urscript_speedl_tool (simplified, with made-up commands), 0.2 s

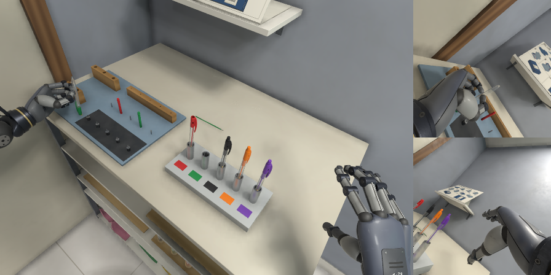R 257 372 216, -7 42 90, -3 -91 42, 96, tips 15 -12 123, 21 106 124, 4 106 125, -13 107 122, -28 104 102. L -341 456 589, 94 -4 34, 35 1 -94, 0, tips 18 -35 107, 19 -54 108, 7 -45 64, -10 -42 57, -22 -41 52. Base. Camera 553, 6 72 69, 100 -8 0

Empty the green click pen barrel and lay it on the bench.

right: speedl(in_tool([0.000, 0.000, 0.000, 0.00, 0.00, 0.00]), a=5)
right: rq_move(0)
right: set_thumb([0.000, 0.000, 0.000])
right: set_index([0.000, 0.000, 0.000])
right: set_middle([0.000, 0.000, 0.000])
right: set_ring([0.000, 0.000, 0.000])
right: set_little([0.000, 0.000, 0.000])
left: speedl(in_tool([-0.006, 0.002, 0.004, 0.00, 0.00, 0.00]), a=5)
left: rq_move(255)
left: set_thumb([0.000, 0.000, 0.000])
left: set_index([0.000, 0.000, 0.000])
left: set_middle([0.000, 0.000, 0.000])
left: set_ring([0.000, 0.000, 0.000])
left: set_little([0.000, 0.000, 0.000])
set_base([0.000, 0.000, 0.00])
